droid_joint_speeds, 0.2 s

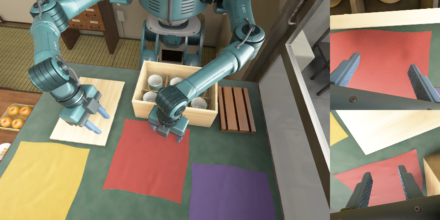R joints 87 31 -80 64 -83 85 -48, 599 -164 841, 5 30 -95, -99 16 0, 45. L joints 89 7 -93 51 -86 87 26, 578 42 781, -5 -3 -100, 31 95 -5, 84. Torso joints 236. Base. Camera 828 56 1342, -52 -5 -85, -12 99 2

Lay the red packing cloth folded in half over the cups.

[-0.09, -0.27, 0.03, -0.40, 0.02, -0.14, -0.17, 0.59, 0.01, 0.22, 0.05, 0.20, -0.08, -0.22, -0.67, 0.28, 0.000, 0.000, 0.000, 0.00]
